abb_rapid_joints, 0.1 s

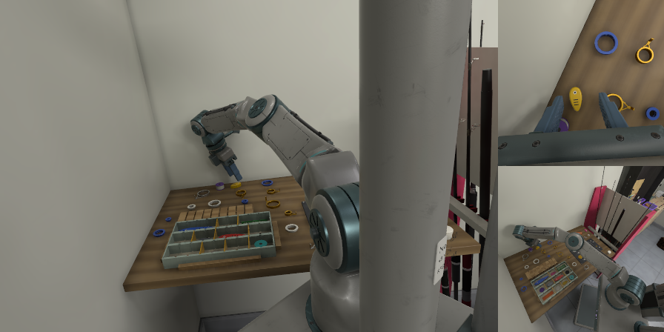R joints -152 -75 -129 41 -71 83 105, 741 -233 54, -5 -36 -93, -99 13 0, 52. Torso joints 436. Base. Camera -170 331 485, 77 -53 -35, -60 -79 -12
MoveAbsJ [-152.2,-75.0,-129.1,41.2,-70.8,83.0,104.6], vmax, fine, tool0;
g_MoveTo 51.7;
Set_torso [435.6];
Set_base [0.0,0.0,0.0];

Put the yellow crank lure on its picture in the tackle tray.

MoveAbsJ [-152.0,-76.7,-129.4,41.0,-71.7,81.1,103.4], vmax, fine, tool0;
g_MoveTo 52.2;
